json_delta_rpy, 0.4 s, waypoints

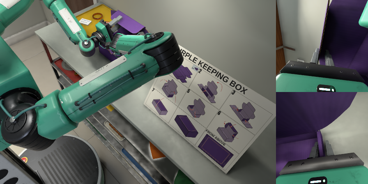R 648 -57 26, 58 1 -81, 1 -100 0, 24. L 649 88 183, 97 2 24, 24 1 -97, 21. Base. Camera 87 -659 802, 42 46 -78, 74 -67 0

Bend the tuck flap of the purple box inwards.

{"right": {"position": {"x": 0.4, "y": 0.1, "z": -0.7}, "grip": 0.58}, "left": {"position": {"x": -24.8, "y": 1.0, "z": -4.0}, "rotation": {"roll": 0.2, "pitch": 4.2, "yaw": 1.2}, "grip": 0.83}}
